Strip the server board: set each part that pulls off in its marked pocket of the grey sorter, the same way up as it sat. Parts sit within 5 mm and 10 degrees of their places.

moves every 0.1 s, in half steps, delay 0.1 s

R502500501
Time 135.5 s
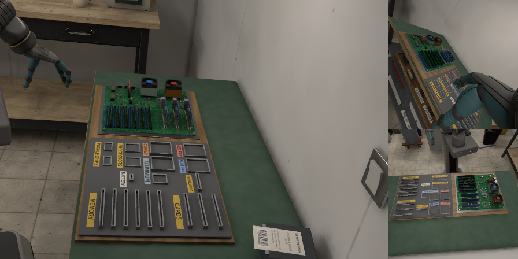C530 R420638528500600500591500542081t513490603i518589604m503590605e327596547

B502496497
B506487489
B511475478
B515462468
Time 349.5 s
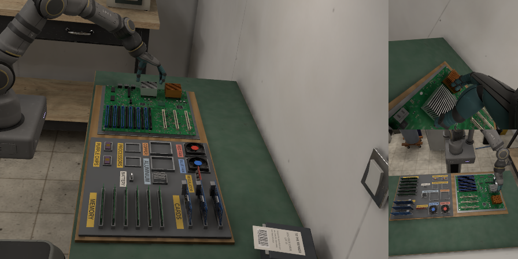C530 R481679644500600500599500512070t513498605i520580606m505580605e406601586

R501498498
hold
hold
hold
R501498496
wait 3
R501516496
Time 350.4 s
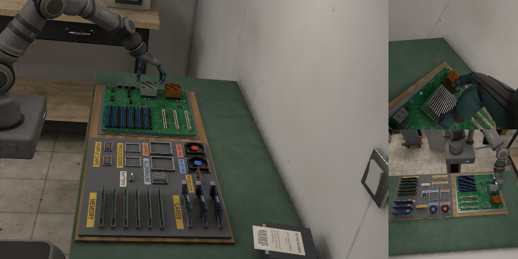C530 R481679644500600500599500512070t513498605i520580606m505580605e406601586

R501530496t500502500i500498500m500498500
R501538496t500504500m500497500
R501532498t500501500i500499500m500499500
R501520498t500505500i500498500m500497500
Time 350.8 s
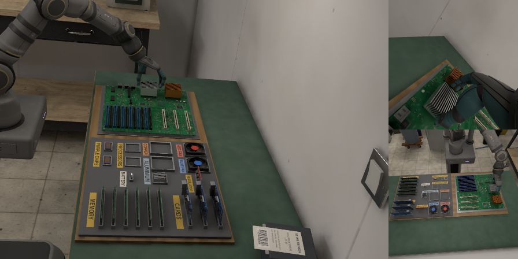C530 R481683644500600500599500512067t513500605i520579606m505579605e407602586

Rt500499500i500500499m500501500
Ri500500499
Rt500502500i500498500m500497500
Rt500504500i500493501m500495500
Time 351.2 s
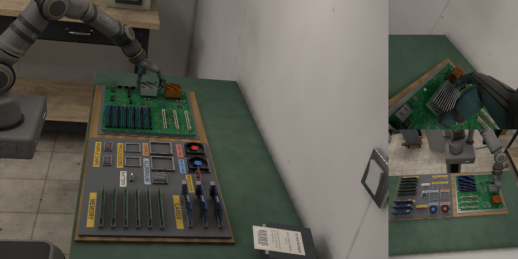C530 R481686644500600500599500512066t513501605i520578605m505578605e408602587

Rm500495500
Rt500504500i500495500m500495500
Rt500504500i500501500m500495500
Rt500499500m500495500
Rt500505500i500498500m500498500
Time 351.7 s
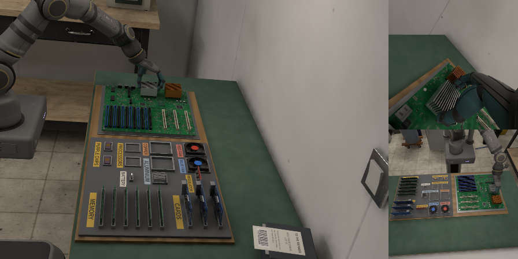C530 R481686644500600500599500512057t513504605i520574606m505572605e408602587

Rt500515499i500492500m500494499
Rt501525497i499488499m500489498
Rt501525497i499488499m500488498
R501498498t502526496i499486498m500486497
R501494498
R501490498i499487499
R501484498
R501478498
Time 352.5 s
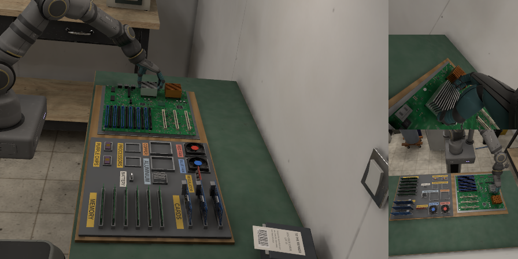C530 R481685644500600500599500512053t513506605i520571605m506571605e408602587

R501468498
R499468497
R501478498
R501486498
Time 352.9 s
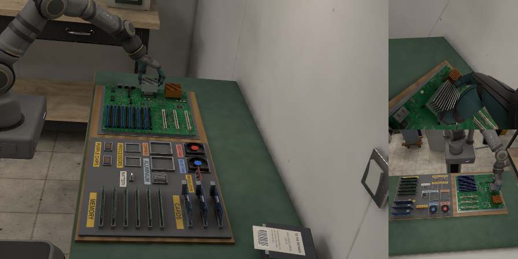C530 R481681644500600500599500512053t513506605i520571605m506571605e407601586

hold
hold
hold
R503498478
R509500452
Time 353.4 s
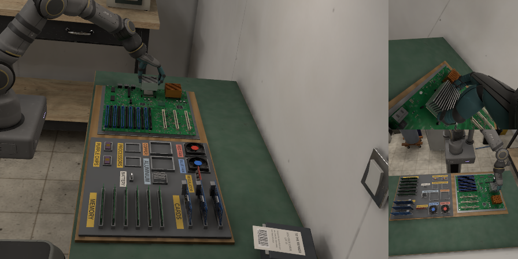C530 R481680644500600500599500512053t513506605i520571605m506571605e406601586

R515500419
R521500393
R525500374
R527502362
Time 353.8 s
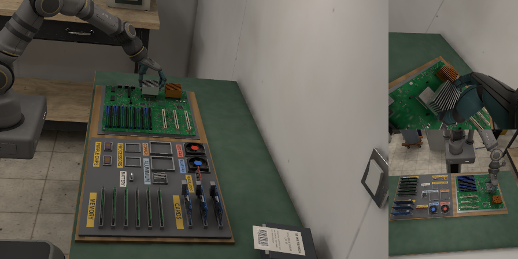C530 R483680634500600500599500512053t513506605i520571605m506571605e404598581

R527502355
R528502352
R528502352
R528502352
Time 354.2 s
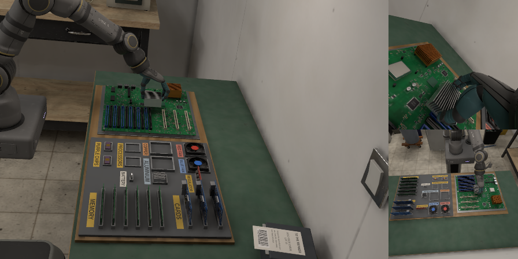C530 R487681611500600500599500512053t513506605i520571605m506571605e401595573

R528504353
R528502352e505506426
R528504352
R528502352
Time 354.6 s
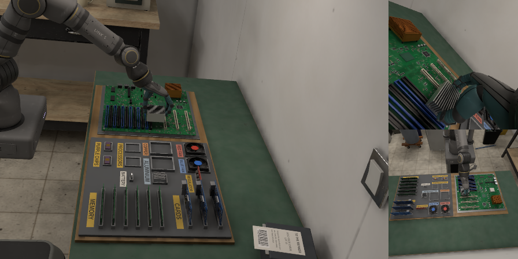C530 R491681590500600500599500512053t513506605i520571605m506571605e401595563

R528502352
R528502352
R528502352
R527502355
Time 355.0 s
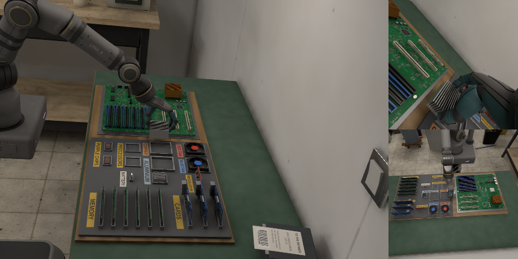C530 R495682566500600500599500512053t513506605i520571605m506571605e402598549

R525504369
R521504389
R516510417
R509512444
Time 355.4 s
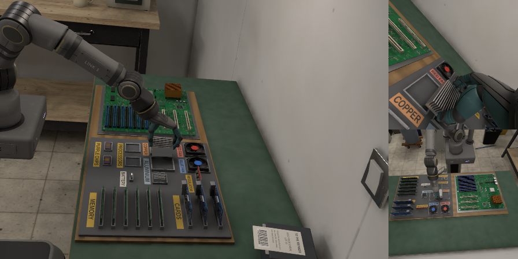C530 R500683540500600500599500512053t513506605i520571605m506571605e403604536

R505512470
R502506486
hold
hold
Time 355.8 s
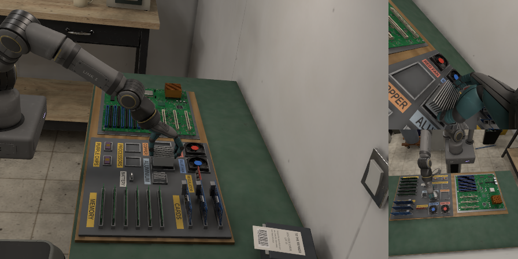C530 R501685533500600500599500512053t513506605i520571605m506571605e403608533

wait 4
R499500502
hold
hold
R501498503
hold
hold
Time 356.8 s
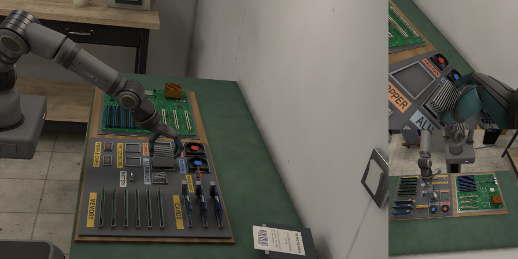C530 R501685533500600500599500512053t513506605i520571605m506571605e403607533

R500498500
R500500500
R500504500
R500508500
R500512500
R500512500
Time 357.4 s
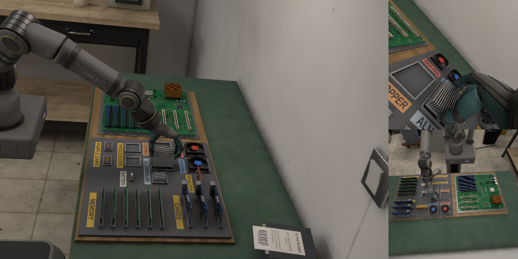C530 R501686534500600500599500512053t513506605i520571605m506571605e404608533

R500512500
R500512500
R500510500
R501508498t500513499i500493500m499493499
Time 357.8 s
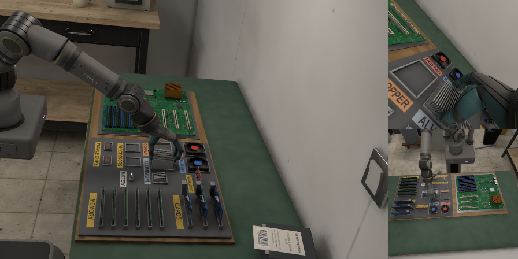C530 R501688534500600500599500512053t513506605i520571605m506571605e404608532

Rt500501500i500499500m500499500
Rt500499500i500501500m500501500
R500500500t500499500i500502500m500502500
Rt500499500i500502500m500502500
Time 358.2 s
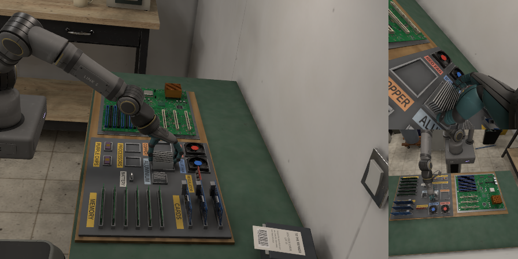C530 R501689533500600500599500512056t513504604i520572605m505572605e405609532

Rt500498500i500503500m500503500
Rt500494500i500506500m500506500
Rt500495500
Rt500497500m500504500
hold
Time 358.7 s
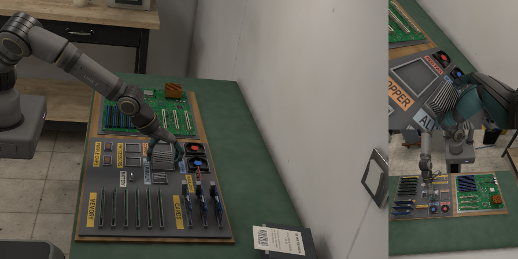C530 R501689533500600500599500512068t513498604i520579606m505579605e405609532

hold
Rt500501500
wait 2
R501480503
R501460511t500499500i500502500m500501500
R502452539
R502458574i500501500e497472537
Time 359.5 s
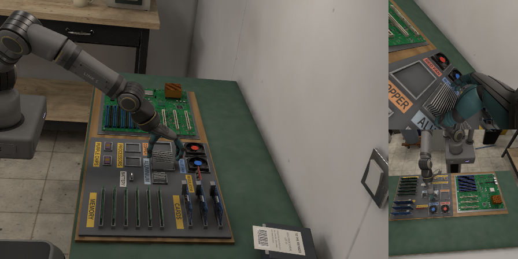C530 R501686534500600500599500512069t513499604i520580606m505580605e404608533

R502472608
R501482628
R501490637
R501494641
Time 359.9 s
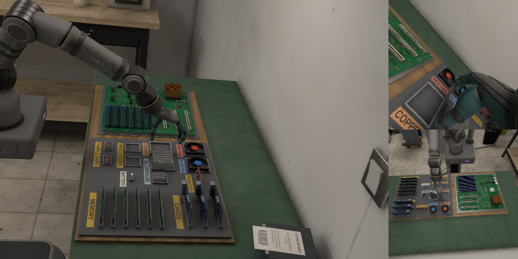C530 R502681551500600500599500512070t513498604i520581606m505580605e404603540

R501494643
R501494643
R501494643
R501494641
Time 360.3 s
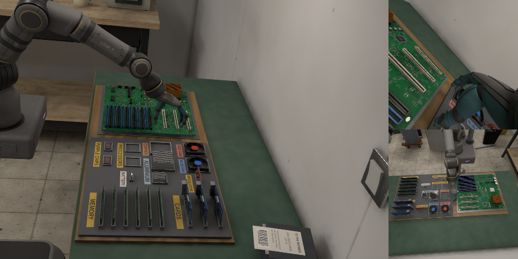C530 R502680575500600500599500512070t513498604i520581606m505580605e407600553

R501494641
R501494641
R501494641
R501494641e525522560
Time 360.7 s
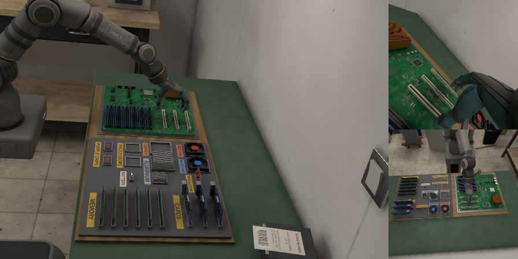C530 R503679598500600500599500512070t513498604i520581606m505580605e410600565

R501494641
R501496641
R501494641
R502494639
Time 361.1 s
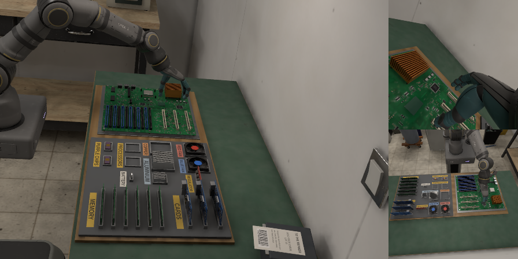C530 R503679618500600500599500512070t513498604i520581606m505580605e414604575

R500496626
R500500607
R500506580
R500510552
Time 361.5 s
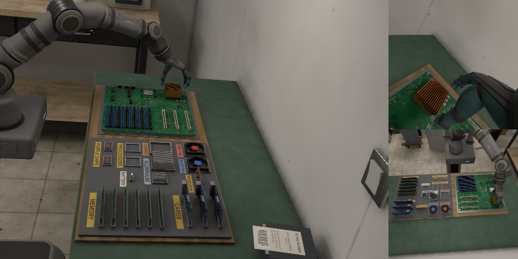C530 R504678642500600500599500512070t513498604i520581606m505580605e418611587

R500510527
hold
hold
hold
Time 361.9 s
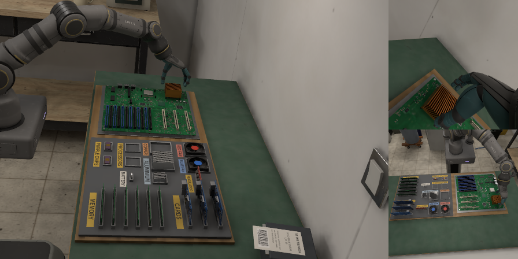C530 R504680647500600500599500512070t513498604i520581606m505580605e420615591

R501498498
hold
R501506498
R501518498
R499528497t500502500m500499500
R499530497t500508501i500497500m500496500
R498524499t500502500i499500500m500499500
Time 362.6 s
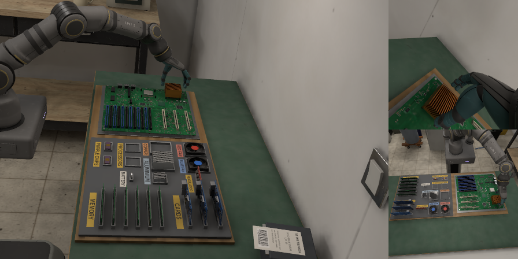C530 R504682647500600500599500512070t513498604i520581606m505580605e420616591

Rt500507500i500496500m500496500
Rt500497500i500499500m500501500
hold
Rt500503500i500497500m500495500
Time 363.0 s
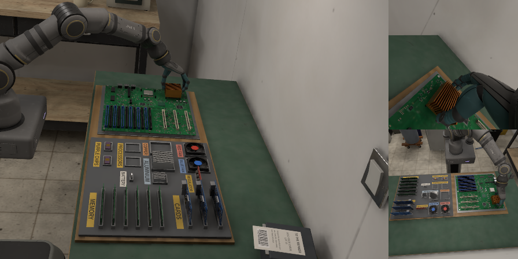C530 R503685647500600500599500512063t513503605i520578606m505577605e420616592

Rt500502500i500496500m500495500
Ri500496500m500495500
Rt500502500i500496500m500495500
Ri500496500m500500499
Ri500501500m500501500
Ri500499500m500498500
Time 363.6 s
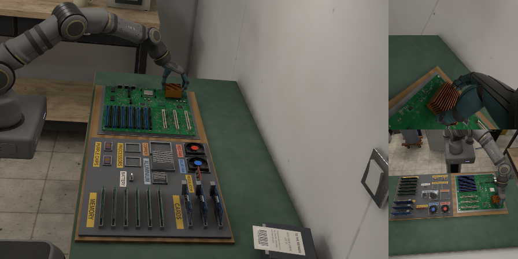C530 R504685647500600500599500512057t513505605i520573605m505573605e420616592

Rt500511500i499494500m500492500
Rt501521498i499488499m500487498
Rt501523497i499487499m500487498
R501496498t501524496i499487499m500486497
R501492498i499487499
R501488498
R501482498
R499474497
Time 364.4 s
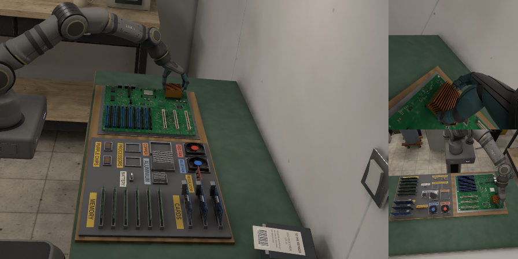C530 R504685647500600500599500512053t513507605i520572605m506572605e420616592

R499462497
R499460497
R499476497
R501484498
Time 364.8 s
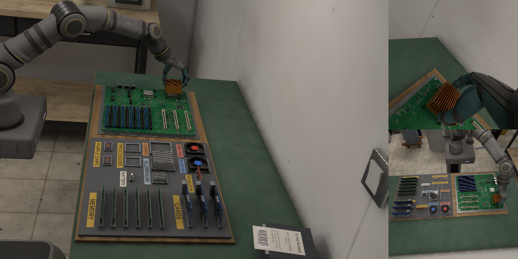C530 R504681647500600500599500512053t513506605i520571605m506571605e420615591

hold
hold
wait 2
R499496497
R498496487
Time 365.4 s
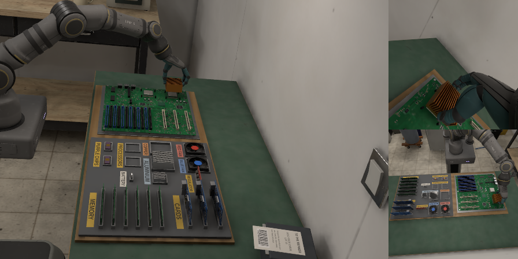C530 R504680647500600500599500512053t513506605i520571605m506571605e420615591

R498496468
R498496441
R496498413
R495498389
